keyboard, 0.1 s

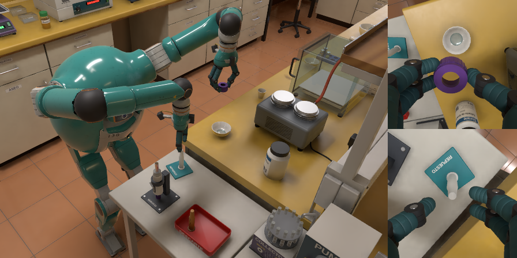R -19 832 924, 0 100 0, 10 0 100, 38, tips 0 -28 145, 12 27 146, -12 27 147. L 131 672 1070, -1 100 0, 88 0 48, 28, tips 0 23 145, 12 -22 146, -12 -23 146. Base. Camera 968, 2 64 77, 100 -3 0

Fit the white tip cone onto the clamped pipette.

R> d1 f15 s1 x8 L> x15
